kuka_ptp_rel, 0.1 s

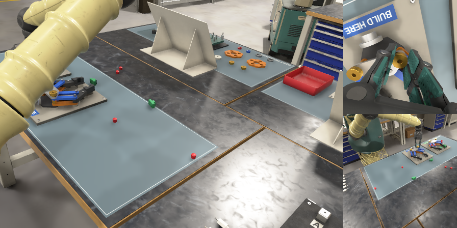R joints 121 17 57 102 -63 -64 -44, 692 57 83, 0 -1 -100, 91 42 0, 25. Torso joints 561. Base. Camera -188 -677 648, 82 19 -54, 28 -95 9

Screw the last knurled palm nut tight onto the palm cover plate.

PTP_REL {A1 1.11, A2 -0.83, A3 -1.42, A4 -0.25, A5 1.90, A6 0.88, A7 10.37}
GRIP(0.0)
SET_torso({t1 -1.2})
